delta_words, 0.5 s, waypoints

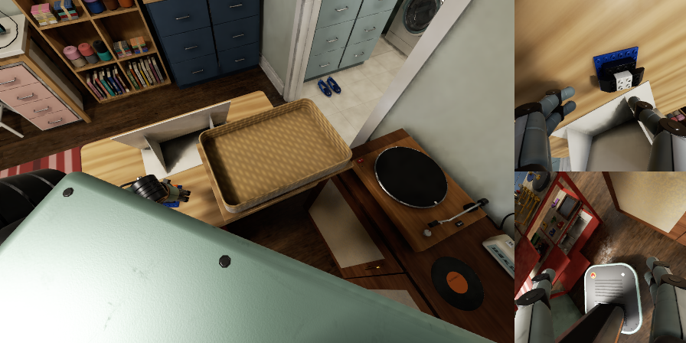R 208 904 -18, -14 81 57, 86 39 -34, 126, tips 0 -75 146, 12 74 147, -12 74 147. L -308 728 307, -12 91 39, -96 -21 18, 76, tips 0 49 146, 12 -44 147, -12 -43 147. Base. Camera 1669, 0 88 48, 100 0 0

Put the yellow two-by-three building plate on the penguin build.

R right 0i500500500m500500500 L right 14 down 17 away 6 tipaway 9 ccw 48 tipright 22 close 1t500497500i500499500m500497500 B500500500
